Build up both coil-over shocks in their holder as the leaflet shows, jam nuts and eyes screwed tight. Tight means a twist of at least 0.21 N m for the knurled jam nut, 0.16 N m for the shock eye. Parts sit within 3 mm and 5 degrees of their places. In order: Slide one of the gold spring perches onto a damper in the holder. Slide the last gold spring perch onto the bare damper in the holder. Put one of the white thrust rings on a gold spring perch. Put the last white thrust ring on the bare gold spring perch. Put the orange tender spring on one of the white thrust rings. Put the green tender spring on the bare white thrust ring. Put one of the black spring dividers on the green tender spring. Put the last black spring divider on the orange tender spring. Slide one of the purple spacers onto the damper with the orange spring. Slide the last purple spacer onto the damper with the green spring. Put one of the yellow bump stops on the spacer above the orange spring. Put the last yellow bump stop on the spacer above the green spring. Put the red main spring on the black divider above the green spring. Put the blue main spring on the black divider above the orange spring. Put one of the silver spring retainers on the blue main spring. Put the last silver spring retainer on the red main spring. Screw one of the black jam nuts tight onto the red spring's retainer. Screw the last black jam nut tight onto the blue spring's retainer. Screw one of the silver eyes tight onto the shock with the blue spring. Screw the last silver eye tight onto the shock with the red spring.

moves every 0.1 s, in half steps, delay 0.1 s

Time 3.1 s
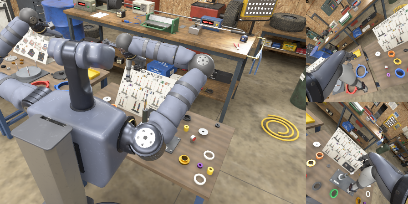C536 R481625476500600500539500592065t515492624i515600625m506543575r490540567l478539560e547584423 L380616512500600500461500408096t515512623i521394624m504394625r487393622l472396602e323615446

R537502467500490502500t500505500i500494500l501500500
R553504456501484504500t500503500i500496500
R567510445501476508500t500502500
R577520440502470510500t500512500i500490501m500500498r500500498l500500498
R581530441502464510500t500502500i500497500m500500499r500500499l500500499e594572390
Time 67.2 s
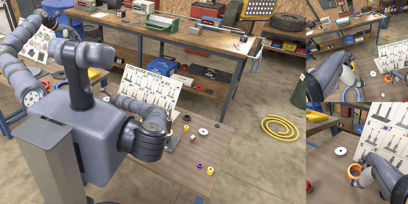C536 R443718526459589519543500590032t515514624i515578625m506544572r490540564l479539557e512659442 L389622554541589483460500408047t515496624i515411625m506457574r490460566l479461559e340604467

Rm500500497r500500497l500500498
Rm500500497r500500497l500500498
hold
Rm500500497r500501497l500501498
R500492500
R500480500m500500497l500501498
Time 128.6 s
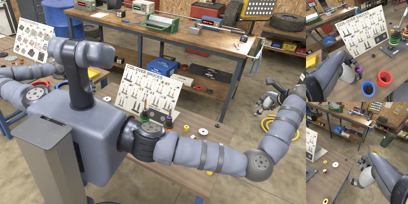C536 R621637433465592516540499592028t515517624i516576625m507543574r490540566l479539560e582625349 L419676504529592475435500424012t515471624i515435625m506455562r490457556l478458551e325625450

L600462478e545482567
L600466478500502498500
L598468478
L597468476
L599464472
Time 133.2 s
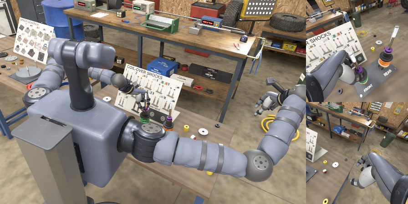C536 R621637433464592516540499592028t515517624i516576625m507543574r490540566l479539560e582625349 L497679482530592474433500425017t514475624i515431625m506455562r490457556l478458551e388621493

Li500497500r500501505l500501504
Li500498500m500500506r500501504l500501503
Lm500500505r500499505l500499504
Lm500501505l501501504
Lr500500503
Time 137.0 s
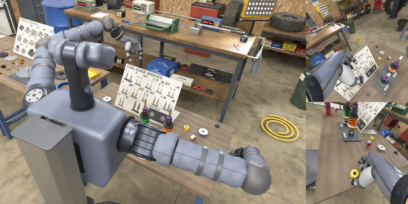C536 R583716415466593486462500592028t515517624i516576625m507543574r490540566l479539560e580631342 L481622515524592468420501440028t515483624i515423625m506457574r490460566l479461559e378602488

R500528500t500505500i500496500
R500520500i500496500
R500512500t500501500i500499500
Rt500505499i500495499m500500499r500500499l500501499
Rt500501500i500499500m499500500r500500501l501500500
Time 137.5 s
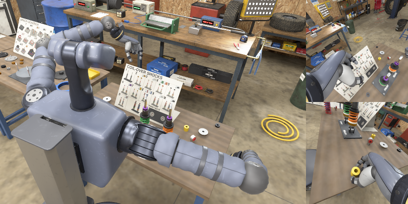C536 R584722415465593486462500592021t515522624i516572625m507543574r490540566l479539560e580634344 L481622515524592468420501440028t515483624i515423625m506457574r490460566l479461559e378602488

Rt500505499i500495499m500500498r500500499l500500499
Rt499504501i499495501m500500501r500500501l500500501
Rt500499500i500501500m500500501
Rt500503499i500496499m500500499r500500499l500500499
Rt501509497i501491497m500500497r500500497l501500497
Rt501514497i502486497m500500497
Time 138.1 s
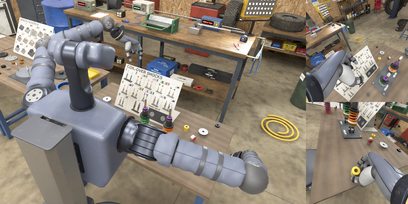C536 R584722415465593486462500592016t515525624i515568625m506543574r490540566l478539559e580634344 L481622515524592468420501440028t515483624i515423625m506457574r490460566l479461559e378602488

Rm500500497r500500497l501501497
Rm500500497r500500497
Ri501488497m500500497r500500497l500500498
Rm500500497r500500497l500500498
Rm500500497l500500498
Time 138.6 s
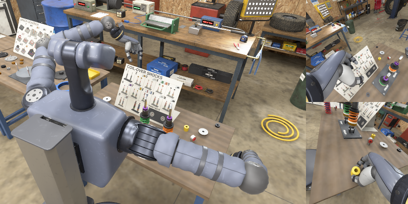C536 R584722415465593486462500592013t515527624i516567625m506543569r490540561l479540555e580634344 L481622515524592468420501440028t515483624i515423625m506457574r490460566l479461559e378602488

R500498500m500500497r500501497l500501498
R498488500
R495472505m500501498l500501498
R486450515m500501498r500501499
R476432527
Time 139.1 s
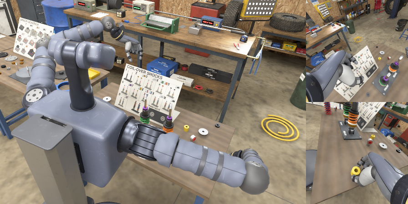C536 R583719415465593486462500592013t515527624i515567625m507544564r490541557l478541552e580633343 L481622515524592468420501440028t515483624i515423625m506457574r490460566l479461559e378602488

R468418536
R461412544m500501499r499502499l500501500
R455410547
R454412549
R454414549
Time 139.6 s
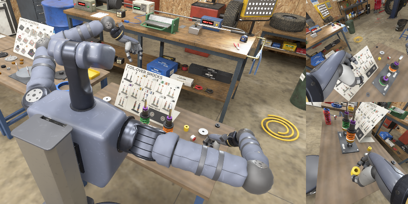C536 R574697425465593486462500592014t515527624i515567625m506545562r490543556l478542551e580628340 L481622515524592468420501440028t515483624i515423625m506457574r490460566l479461559e378602488

R452416549
R450416550
R450418550
R448420552e512510543
R446420552e512506555
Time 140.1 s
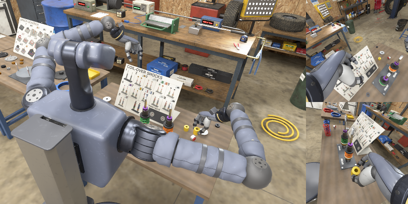C536 R560674439466593485462500592014t515527624i515567625m506545562r490543556l478542551e581629346 L481622515524592468420501440028t515483624i515423625m506457574r490460566l479461559e378602488

R444420553e511504561
R440426551
R436430552
R432436553
R434452550
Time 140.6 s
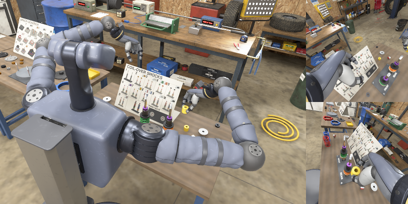C536 R544652453465593485462500592014t515527624i515567625m506545562r490543556l478542551e584631364 L481622515524592468420501440028t515483624i515423625m506457574r490460566l479461559e378602488

R439474543502500502500
R454496528
R472508515
R489508506
hold
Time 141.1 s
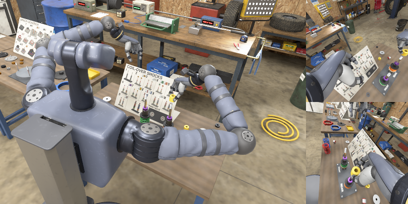C536 R530647464465593486462500592014t515527624i515567625m506545562r490543556l478542551e583631379 L481622515524592468420501440028t515483624i515423625m506457574r490460566l479461559e378602488

hold
hold
hold
R500506498500500498500
R500514498
R500516498502500498500
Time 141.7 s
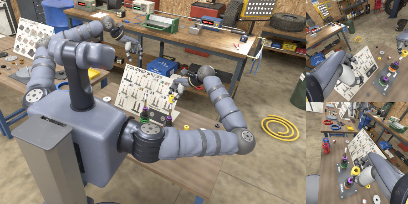C536 R530648464465593486461500592014t515527624i515567625m506545562r490543556l478542551e583632379 L481622515524592468420501440028t515483624i515423625m506457574r490460566l479461559e378602488

R500516500
R500516500
R500520498
R500536500
R500552500
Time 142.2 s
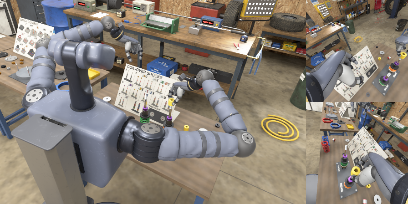C536 R530653463466593487462499592014t515527624i515567625m506545562r490543556l478542551e583633377 L481622515524592468420501440028t515483624i515423625m506457574r490460566l479461559e378602488

R500566500e500514486
R500572500e500514486
R500564498
R500548498
R500530500
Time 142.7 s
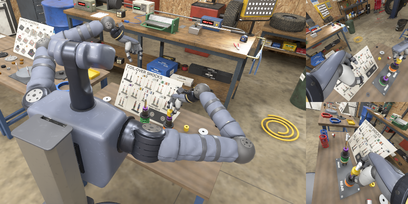C536 R530671463466593486461500592014t515527624i515567625m506545562r490543556l478542551e583638374 L481622515524592468420501440028t515483624i515423625m506457574r490460566l479461559e378602488

R502518500
R500508500
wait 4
Rt501506499i501494499
Rt500501500i500500501
Rt500499500i500501500
Rt500497500i500502500
Rt500496500i500503499
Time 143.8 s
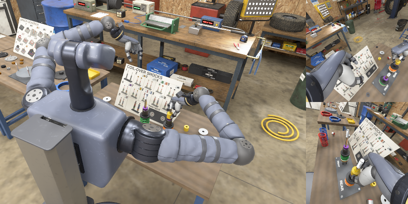C536 R530674463466593487462499592016t515526624i515568626m506545562r490543556l478542551e583639373 L481622515524592468420501440028t515483624i515423625m506457574r490460566l479461559e378602488

Rt500494500i500506500m500499503r500499502l500499501
Rt500495500i500506500m500499506r501497503l501498505
Rt500496500r500499505l500499503
Rm500500506r500499503l501499505
Rm500500506r500500502l501499504
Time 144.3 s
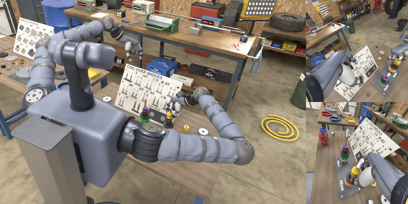C536 R530674463466593487462499592026t515519624i515575625m506544568r490541560l478540555e583639374 L481622515524592468420501440028t515483624i515423625m506457574r490460566l479461559e378602488

Rm500499505r500500502
Rr500500502l500500502
Rr500500502l500500501
Rr500500502
Rr500500502
R505502503t500498500i499501500r500500502
R514508508
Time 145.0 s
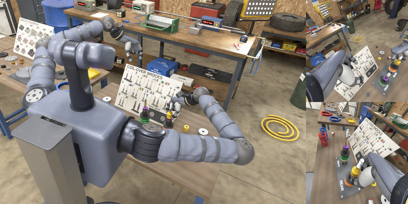C536 R530674463466593487462499592026t515518624i515575625m506543574r490541564l478539559e583639374 L481622515524592468420501440028t515483624i515423625m506457574r490460566l479461559e378602488

R527522513i500501500
R540540521
R552556529
R557568536
R560572542498500500500
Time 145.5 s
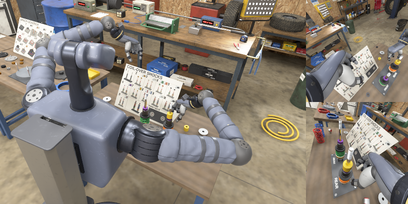C536 R539683468466593486461499592028t515517624i515576625m506543574r490541566l479539559e582642376 L481622515524592468420501440028t515483624i515423625m506457574r490460566l479461559e378602488

R561570546
R560568552
R559566557e477524563
R551562556
R542554553
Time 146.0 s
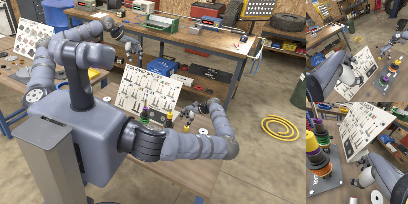C536 R556702482465593485461500592029t515517624i515576625m506543574r490541566l479539559e577651390 L481622515524592469420501440028t515483624i515423625m506457574r490460566l479461559e378602488

R528544542
R514534522
R505520507
hold
R500500500
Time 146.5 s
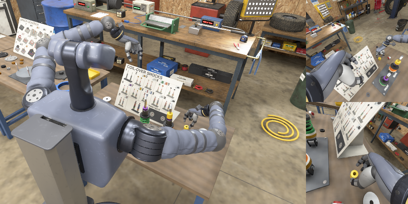C536 R562714491465593485461500592029t515517624i515576625m506543574r490541566l479539559e570656402 L481622515524592468420501440028t515483624i515423625m506457574r490460566l479461559e378602488

hold
hold
hold
R500508500
R500518500
R498528500
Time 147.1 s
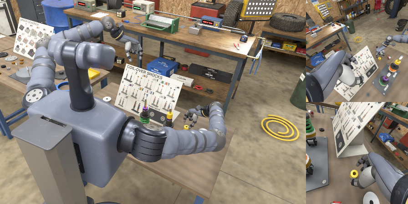C536 R563714491466593486461500592029t515517624i515576625m506543574r490541566l479539559e570656402 L481622515524592468420501440028t515483624i515423625m506457574r490460566l479461559e378602488

R498530500498500500500t500504500i500496500
R500528500t500505500i500495500
R500522500
R500512500t500499500i500499500
R500504500t500504500i500495499
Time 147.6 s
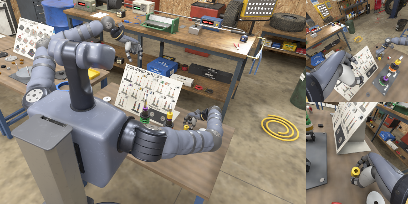C536 R562722491466593485461501592022t515521624i515572625m506543574r490541566l479539559e567659404 L481622515524592468420501440028t515483624i515423625m506457574r490460566l479461559e378602488

R500500500t500502500i500499500
Ri500497500
Rt501506499i501493499m500500498r500500498l500500499
Rt500506500i500496500m500500501r500500501l500500501
Rt500508501i500500501r500500501
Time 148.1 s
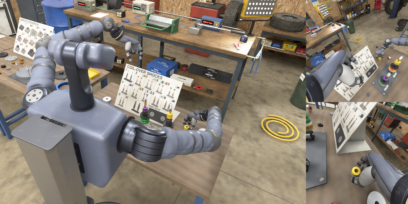C536 R562722491466593485461501592016t515525624i516567625m507543573r490541565l478539559e567659405 L481622515524592468420501440028t515483624i515423625m506457574r490460566l479461559e378602488

Rt500502500i500497500m500500501r500500501l501500500
Rt500505498i501490497m500500497r500500497l501500497
Rt501509497i502485496
Ri501488496m500500497r500500497
Rt501514497i501487497m500500497r500500497l500500498
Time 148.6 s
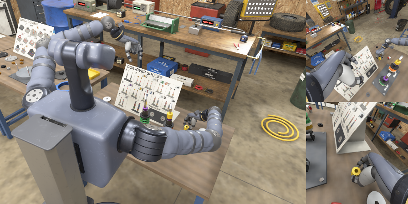C536 R562722491466593485461501592014t515526624i516565625m507543571r490540563l479539557e567659404 L481622515524592468420501440028t515483624i515423625m506457574r490460566l479461559e378602488

Ri501488497m500500497l500500498
Rm500500497r500500497l501501498
R500498500t501511497i502489497m500500497r500500497l501501498
R498488500t500506499i501494499m500500497l500501498
R496474499t500505499i501495499m500500497r500501498l500500498
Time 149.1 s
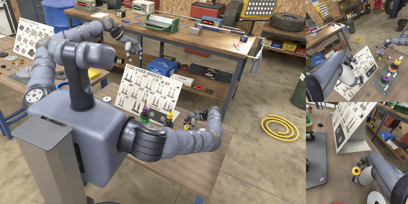C536 R562722491466593485461501592014t515526624i515565625m507543567r490540559l479540554e567659404 L481622515524592468420501440028t515483624i515423625m506457574r490460566l479461559e378602488

R483454497m500501498l500501499
R471436497r499502499e524474473
R459422495500500502500m500501500e528464473
R450414493t501507498i501493498
R446412491t501508498i501491498l500500499
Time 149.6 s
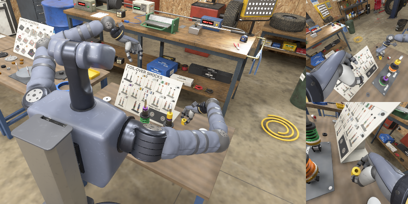C536 R555706490465593485462500592015t515526624i516566625m507544564r490542557l479542552e572653399 L481622515524592468420501440028t515483624i515423625m506457574r490460566l479461559e378602488

R442414492t501510498i501490498m500501499r500501499
R440416492t501511498i501489497
R440416492t501513497i502488496
R440416492500500500500i502487496m500500499r500500499
R437416491e507462505
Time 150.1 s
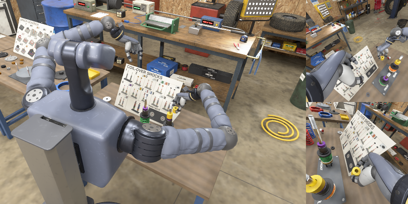C536 R537680488465593485462500592015t515526624i516565625m507545563r490543556l478541551e577644395 L481622515524592468420501440028t515483624i515423625m506457574r490460566l479461559e378602488

R435418491
R433420492
R429424490
R429424490
R425428491
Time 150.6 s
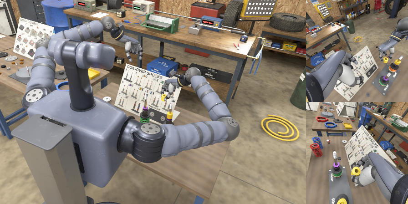C536 R520660485466593485462500592014t515526624i516565625m507545563r490543556l478541551e577636399 L481622515524592468420501440028t515483624i515423625m506457574r490460566l479461559e378602488

R421434490
R425452489
R431470490e487474529
R448490493e489484520 Le500494498
R469502495
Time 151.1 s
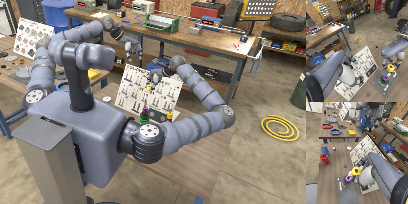C536 R500647483466593485461501592014t515526624i516565625m507545563r490543556l478541551e574629407 L481622515524592468420501440028t515483624i515423625m506457574r490460566l479461559e378603488

R487504498
hold
hold
R500500500
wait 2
R500508498
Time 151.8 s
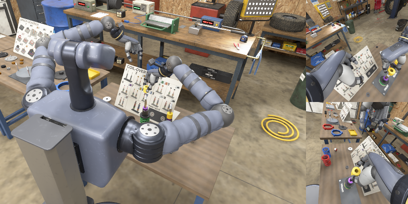C536 R497647482465593485462500592014t515526624i516565625m507545563r490543556l478541551e573628409 L481622515524592468420501440028t515483624i515423625m506457574r490460566l479461559e378601488

R498516498
R498518498
R500518500
R500526500
R500540498
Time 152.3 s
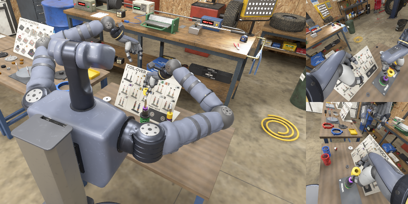C536 R497652482465593485462500592014t515526624i516565625m507545563r490543556l478541551e573630408 L481622515524592468420501440028t515483624i515423625m506457574r490460566l479461559e378601488

R500560498
R502576500
R502576500
R500566500
R498544500
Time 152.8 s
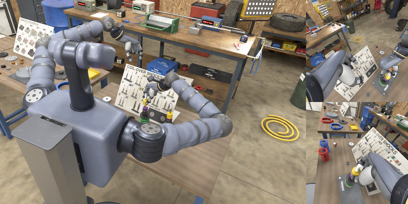C536 R497670482465593485461501592014t515526624i516565625m507545563r490543556l478541551e573639406 L481622515524592468420501440028t515483624i515423625m506457574r490460566l479461559e378601488

R500524500e500504498
R500510500
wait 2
Rt501511497i501490497
Rt500507499i500495499
Rt501508498i501493498
